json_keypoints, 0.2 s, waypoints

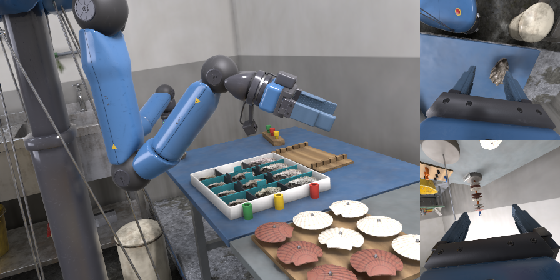R 459 -452 327, 77 -47 -43, 52 85 0, 94. L 247 452 71, 0 -1 -100, -7 100 -1, 63. Base. Camera 104 -1099 501, 18 95 -26, 97 -22 -13
{"right": {"points": [366.3, -395.3, 378.0, 428.9, -500.6, 326.8, 488.7, -403.6, 327.0]}, "left": {"points": [246.7, 452.8, 191.4, 244.2, 493.6, 71.1, 249.8, 410.4, 71.7]}, "base": [0.0, 0.0, 0.000]}

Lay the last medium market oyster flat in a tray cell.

{"right": {"points": [366.6, -395.5, 377.8, 429.2, -500.9, 326.5, 489.0, -403.8, 326.8]}, "left": {"points": [234.9, 477.2, 187.9, 232.6, 518.9, 67.9, 237.9, 435.6, 68.0]}, "base": [-0.2, 0.0, 0.000]}
